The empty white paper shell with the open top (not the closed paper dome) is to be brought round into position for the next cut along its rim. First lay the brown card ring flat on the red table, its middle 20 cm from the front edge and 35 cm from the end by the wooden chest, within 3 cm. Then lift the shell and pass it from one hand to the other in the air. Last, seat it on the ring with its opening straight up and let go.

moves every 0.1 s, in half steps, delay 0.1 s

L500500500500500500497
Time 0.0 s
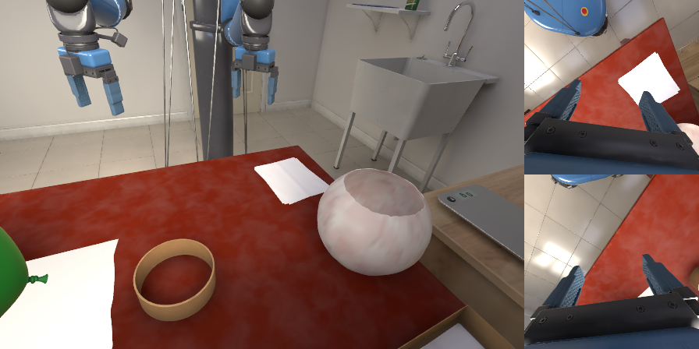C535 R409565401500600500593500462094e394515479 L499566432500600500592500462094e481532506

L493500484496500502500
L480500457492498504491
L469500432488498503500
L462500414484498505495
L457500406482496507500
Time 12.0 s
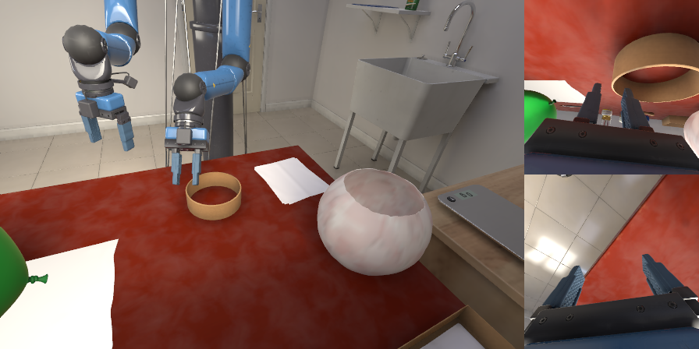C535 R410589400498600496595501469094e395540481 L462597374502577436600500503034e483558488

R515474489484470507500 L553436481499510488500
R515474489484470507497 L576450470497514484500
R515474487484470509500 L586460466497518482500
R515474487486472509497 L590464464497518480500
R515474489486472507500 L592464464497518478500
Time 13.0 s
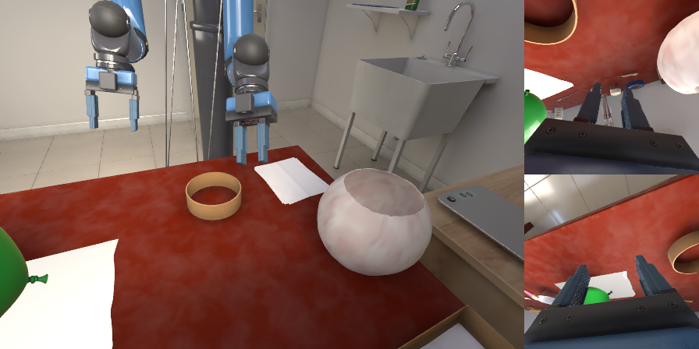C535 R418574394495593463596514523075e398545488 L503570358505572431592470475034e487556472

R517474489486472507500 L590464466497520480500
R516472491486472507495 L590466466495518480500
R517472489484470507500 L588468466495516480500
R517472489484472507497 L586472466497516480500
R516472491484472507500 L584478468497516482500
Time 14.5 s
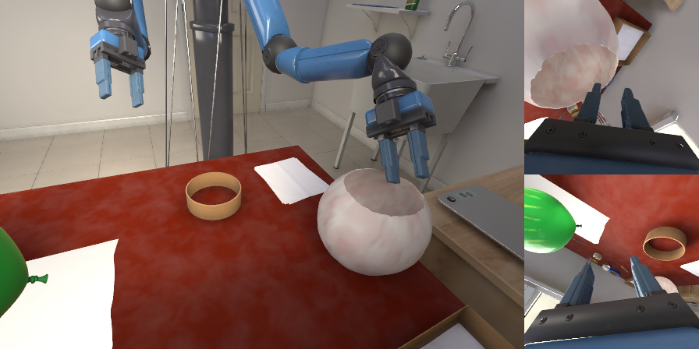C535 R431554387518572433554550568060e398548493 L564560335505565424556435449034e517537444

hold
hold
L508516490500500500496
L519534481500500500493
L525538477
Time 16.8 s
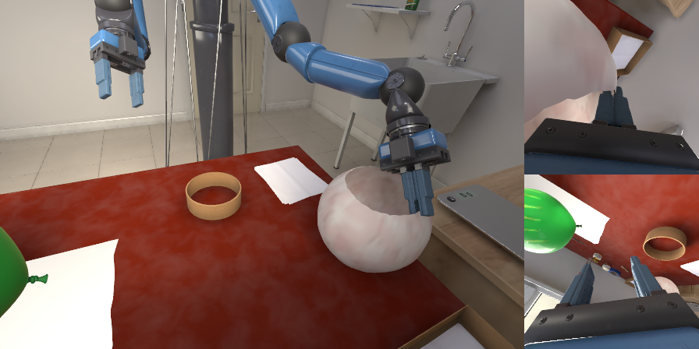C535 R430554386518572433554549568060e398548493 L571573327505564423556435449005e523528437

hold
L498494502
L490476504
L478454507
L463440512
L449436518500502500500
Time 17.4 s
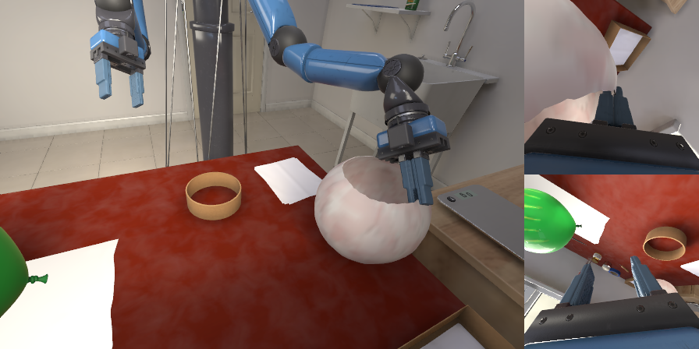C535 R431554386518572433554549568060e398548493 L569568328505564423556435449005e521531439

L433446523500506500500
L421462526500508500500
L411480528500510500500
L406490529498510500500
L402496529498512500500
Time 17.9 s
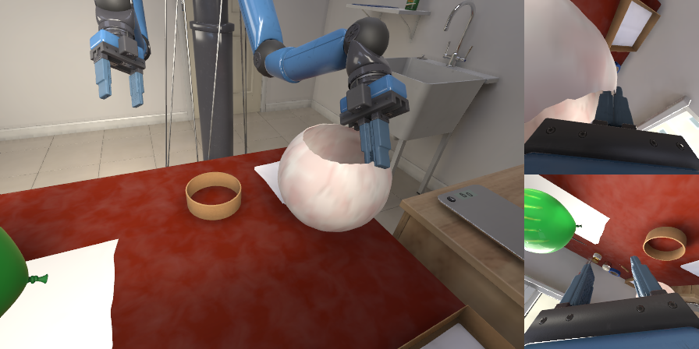C535 R430554386518572433554549568060e398548493 L547555335500564423552434446005e511540446

R502496500500498500494 L402498531500512500500
R514482493498494502500 L402498531500512500500
R531466483494490504484 L402496531498512500500
R545450478492486504500 L402498531498512500500
R555438473492484504483 L402498531498512500500
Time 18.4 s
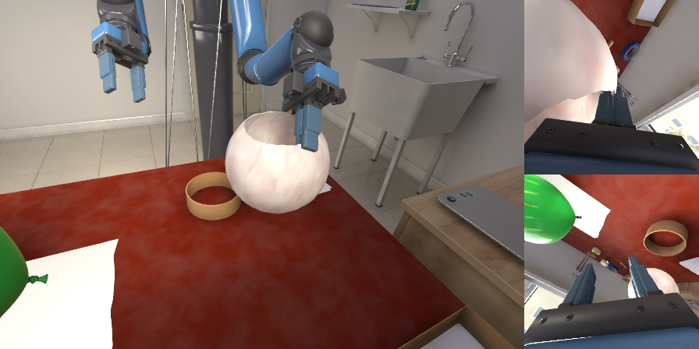C535 R434550385520571433550552569055e399546491 L523554343494563423547434442005e499549456

R562440469492484504500 L404496531500510500500
R564450469490484504495 L404496531500510500500
R564470467492486504500 L406496529498512500500
R566492467494488504500 L410498530498512500500
R562510469496492502500 L427498524500508500500
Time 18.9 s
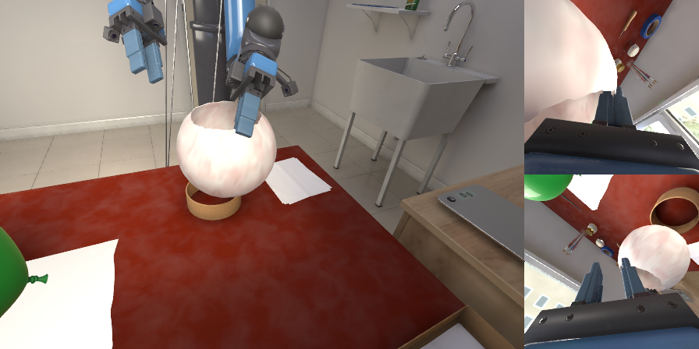C535 R453537375528566431537559572033e407537480 L493553352485562423539432438005e489554466

R557520473496496500500 L447498517500506500500
R547520476498496500500 L474498509
R537516482 L492500504
R518508491498498500500
R504502498
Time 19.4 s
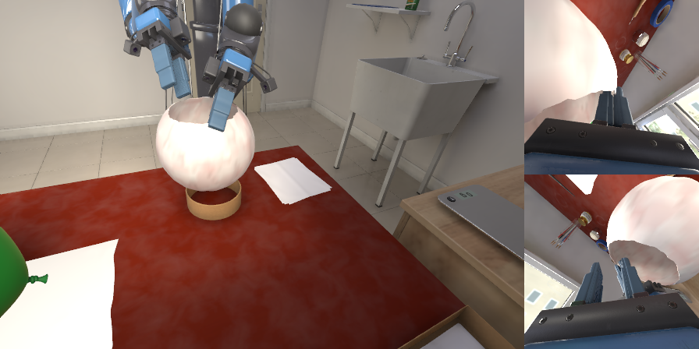C535 R466541368530565431533561572033e414531476 L484553356483562424537432437005e486555470

hold
hold
hold
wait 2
L500500500
L500500500
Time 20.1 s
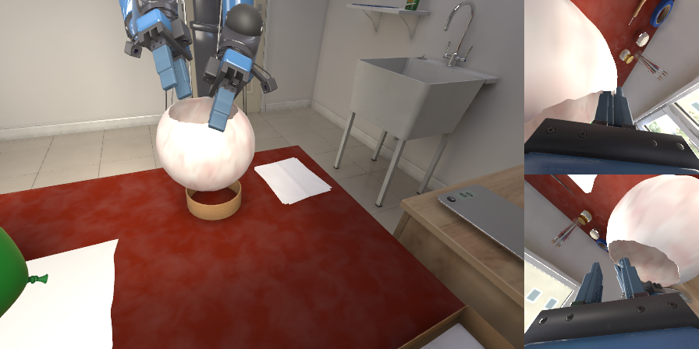C535 R466541368531565430533562572033e414531476 L484553355483562424537432437005e486555470

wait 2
R503512488500500500497
R507522474
R510526468
R510526468
R507528470500500498496
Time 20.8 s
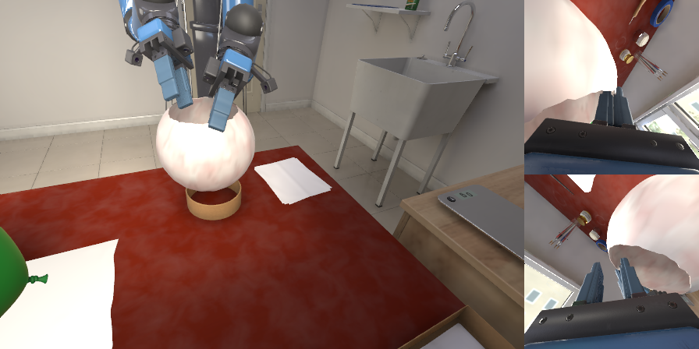C535 R467545364531565430533562572030e415528473 L484553355483562424537432437005e486555470

R507524472498500498494
R507522474
R507520478
R503512486500498500500
hold
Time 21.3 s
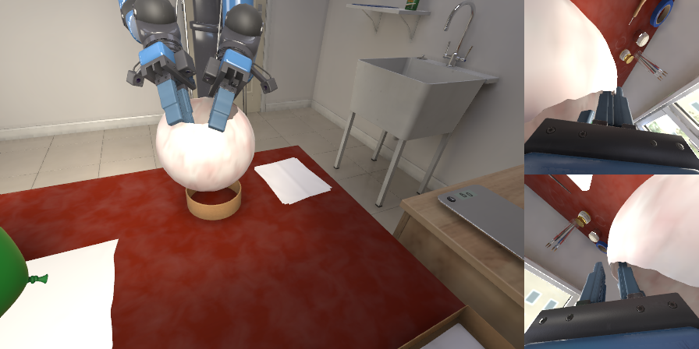C535 R469552356531564430533562571024e416522469 L484553355483562424537432437005e486555470

hold
R502498502500500500483
hold
hold
hold
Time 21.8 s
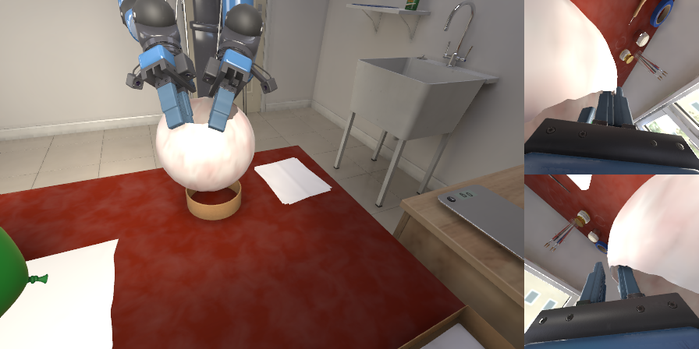C535 R470553355532564430533562572024e416522468 L484553355483562424537432437005e486555470

hold
R498500502500500500497
hold
hold
R500500502500500500506
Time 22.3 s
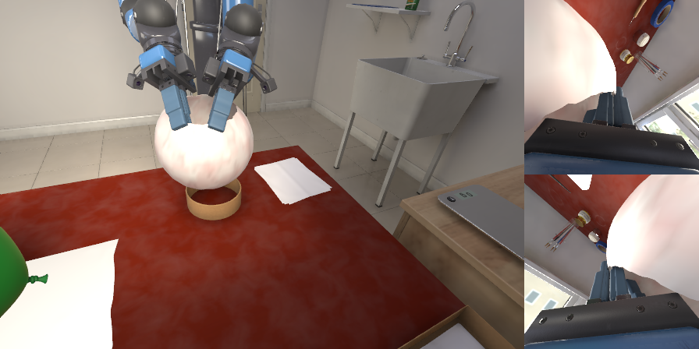C535 R470553355531564430533562571005e416522468 L483553356483562424537432436005e486555470

hold
hold
hold
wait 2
L500500498500502500527
hold
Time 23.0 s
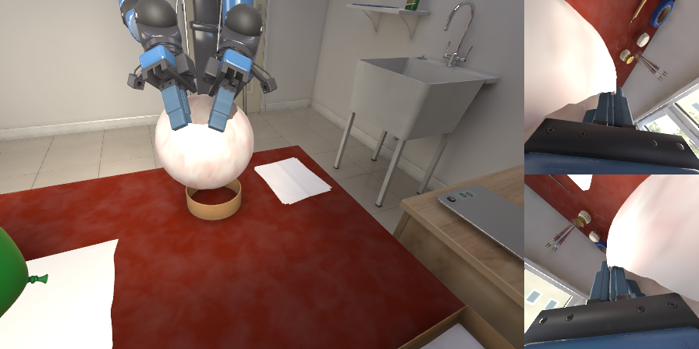C535 R470553355531564429534562571005e416522468 L484553356483562424537432436005e486555470

L502498500
hold
L500500500
hold
R500498500 L500490508
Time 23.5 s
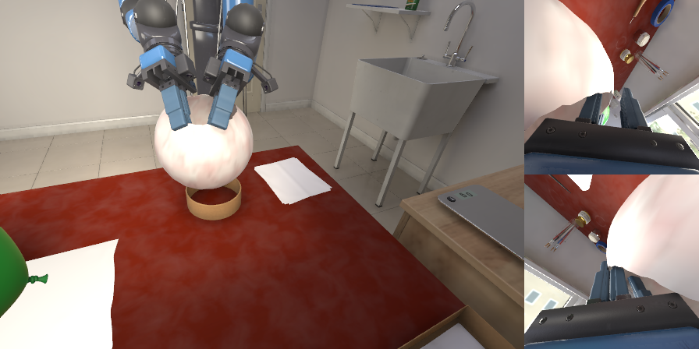C535 R470553355531564430533562571005e416522468 L484553355482563424537432436032e486555469

L501474522
L502460532
L502450536
L513450525500498500505
L532456500
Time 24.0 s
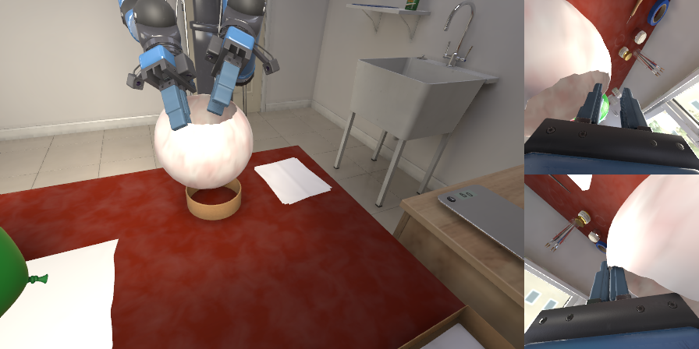C535 R470553355531564430533562571005e416522468 L484544362483562424537432436032e487555470

R500502498498500500500 L553472477500496500512
R500508496490498502500 L570488457500494500500
R502516502488498503500 L581498448500492500513
R507524514492500502500 L583500448500492500500
R511526521 L581498450500492500508
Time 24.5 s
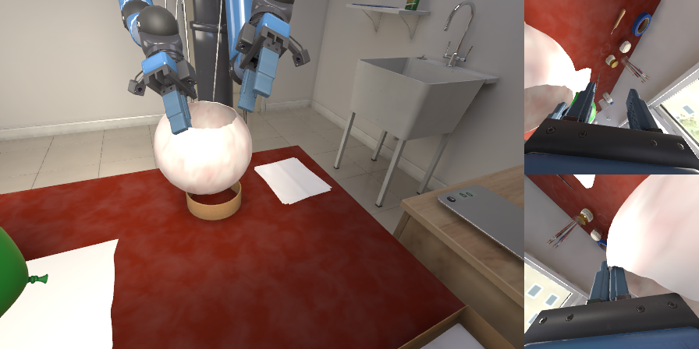C535 R470556356531560426532567567005e416524470 L502539353486563423540433438052e492552460

R511528523 L581498450498492500500
R509518516 L581498450498492500507
R504510508 L581498450500492500500
L570500455500494500504
L554500467500496500500
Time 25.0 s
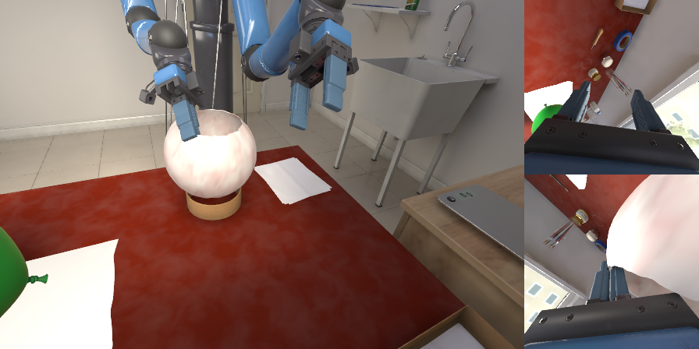C535 R472561360531559426532567567005e416528474 L524539339491562422545433441070e502545448

L533498480500496498500
L512498493
L502498500
hold
hold
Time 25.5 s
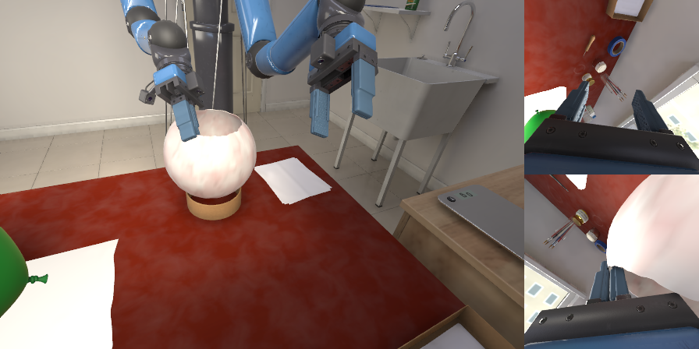C535 R472561360531559426532567567005e416528474 L531539335493562422545432442071e506541444

R502510500
R502522502
R500522502502500498500
R500516502
R500510500
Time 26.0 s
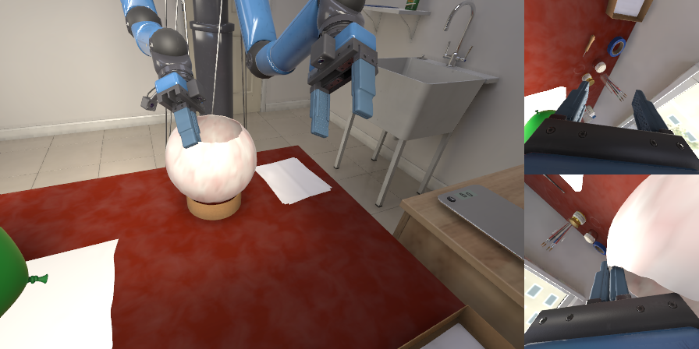C535 R472565360531560426533566567005e416528474 L531539335493562422545432442071e506541444

R500508500
R500504500
hold
hold
R500500502500498500527
hold
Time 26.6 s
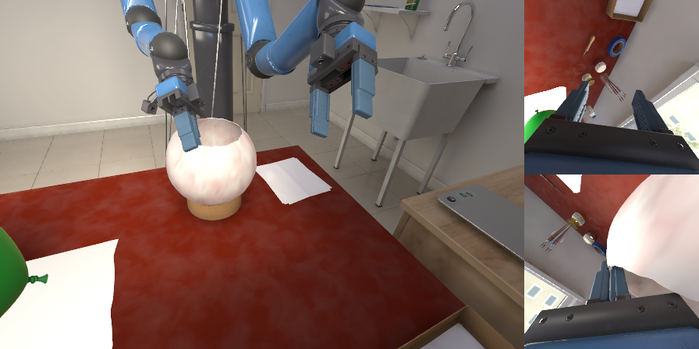C535 R472566360532560426533566567005e416528474 L531539335493562422545432442071e506541444

hold
hold
hold
hold
R496490508
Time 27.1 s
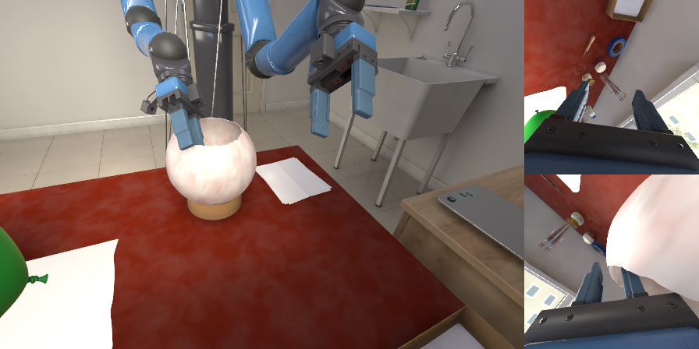C535 R472566360532560427532566568032e416528474 L531539335493562422545432442071e506541444

R491474522
R486462533
R486452537
R474452535500500500508
R454456530
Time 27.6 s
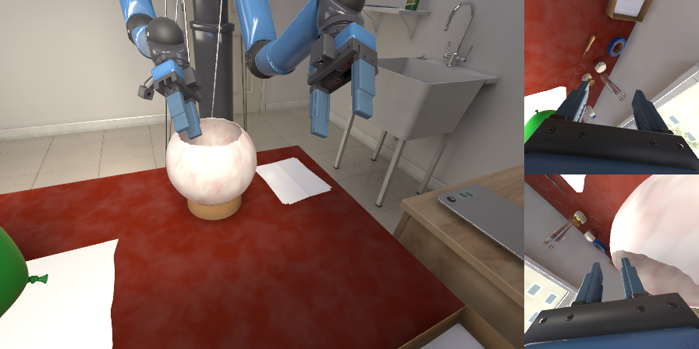C535 R469559366532560427532566568032e413534479 L531539335493562422545432442071e506541444

R433466525500500500520
R417478522
R409486522500500500524
R407486522
R417488518500502500506
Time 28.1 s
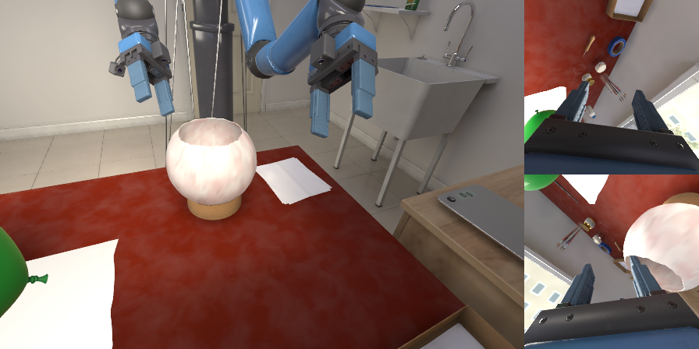C535 R451550374532560427532566568064e403543486 L531539335493562422545432442071e506541444

R437490513
R464494508 L500500500
R484498503
hold
hold
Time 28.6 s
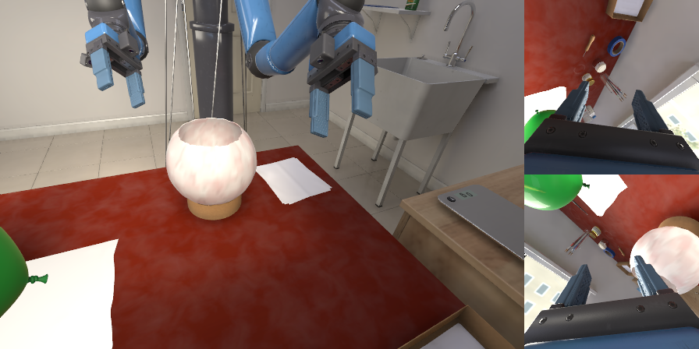C535 R436548377532560426533566568070e397546490 L530539335493562422545432442071e506541444

hold
hold
hold
hold
hold
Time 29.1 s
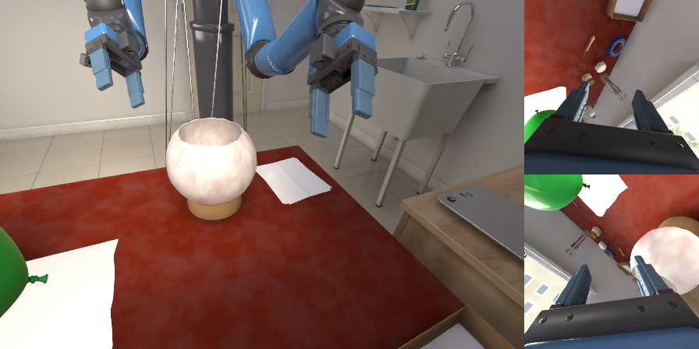C535 R436548377532560426533566568070e397546490 L530539335493562422545432442071e506541444

hold
hold
hold
hold
hold
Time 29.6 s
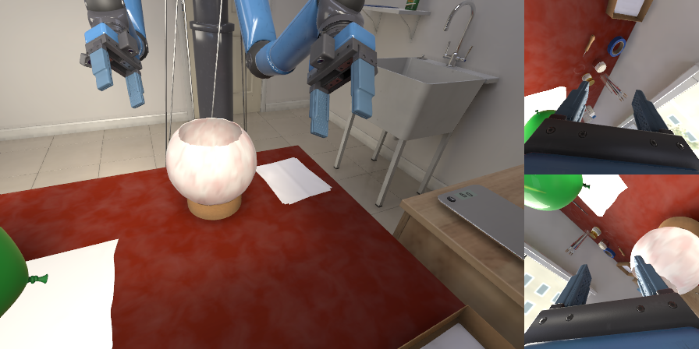C535 R436548377532560426533566568070e397546490 L530539335493562422545432442071e506541444

done
